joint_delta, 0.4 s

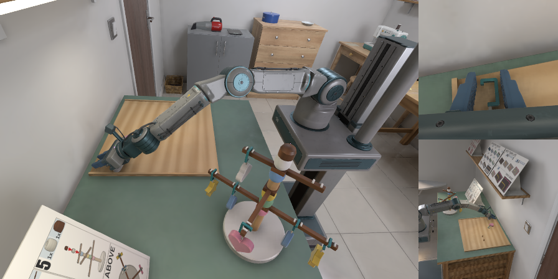R joints -9 80 22 46 -103 29 -83, 905 174 26, 83 -11 -55, -14 -99 0, 31. Torso joints 545. Base. Camera 587 721 597, -10 -76 -64, -99 6 8

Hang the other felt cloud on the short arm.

R501487499515500502504469 B500500500
